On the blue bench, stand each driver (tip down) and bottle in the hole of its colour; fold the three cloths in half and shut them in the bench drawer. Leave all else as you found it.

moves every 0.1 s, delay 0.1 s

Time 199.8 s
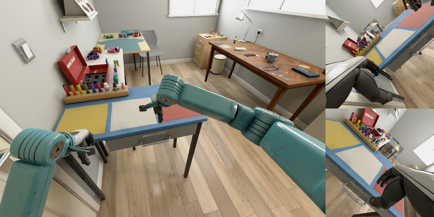C541 R496602354500600500480500598042t515519624i521575625m504576625e569571307 L432611318500600500520500402064t515493625i521414625m504413625e415608243 E488541

hold
hold
hold
hold
hold
R501506499503500500500
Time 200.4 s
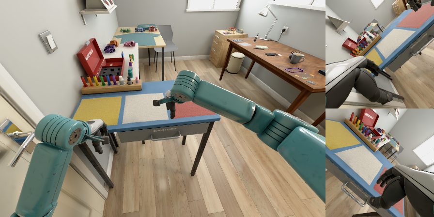C542 R505602354500600500486500599042t515519624i521575625m504576625e574570302 L438610322500600500513500401064t515493625i521414625m504413625e416608249 E492542

R501512497507500501500
R502520495512500502500m500499500
R502524493515500502500m501500500
R502527492516500502500t500503500i500498500m500499500
R502527493516500503500t500500501i500499500
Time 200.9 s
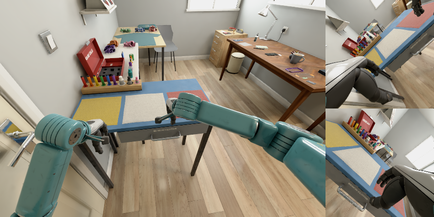C542 R505610353498598518487482597041t515519624i521575625m504575625e578577297 L438610322500600500513500401064t515493625i521414625m504413625e416608249 E492542

R503528493517500503500t500503500i500498500m500498500
R503528493517500502500t499500500i500500501m500499500
R502528492517500502500i500499500e506519481
R502528493516500503500t500499500i500500499
R502528493516500503500i500500499
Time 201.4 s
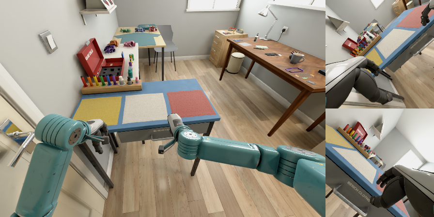C542 R506625350494588547488453587038t515520624i521573626m504574625e583588287 L438610322500600500513500401064t515493625i521414625m504413625e416608249 E492542

R502528493517500502500
R502528494517500502500i500500501
R501527496516500502500
R500524500510499501500
R499521505e491505499
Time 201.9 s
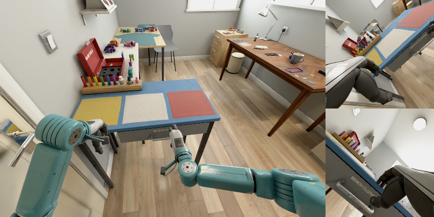C542 R507639348491572569490430571039t515520624i521574626m504574625e581598277 L438611322500600500513500401064t515493625i521414625m504413625e416608249 E492542

R500520509e490502503
R499520509e489503502
R499518509
R498516509
R499513510
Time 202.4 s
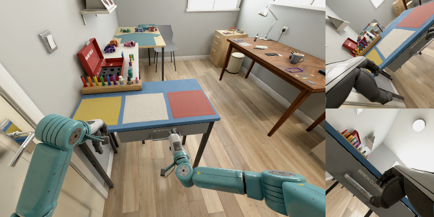C542 R507650353490571570490429570039t515520624i521574626m504574625e574601277 L438610322500600500513500401064t515493625i521414625m504413625e416608249 E492542

R499511509
R499510509
R499509509
R499507508
R499505505
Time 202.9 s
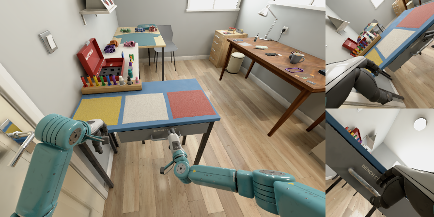C542 R506655357490571570490429570039t515520624i521574626m504574625e570602278 L438610322500600500513500401064t515493625i521414625m504413625e416608249 E492542

R500503502
hold
hold
R500500500
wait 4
R500503502t500502500i500497500m500498500
R499506504t500507500i500492500m500492500
Rt500511500i500494500m500489500
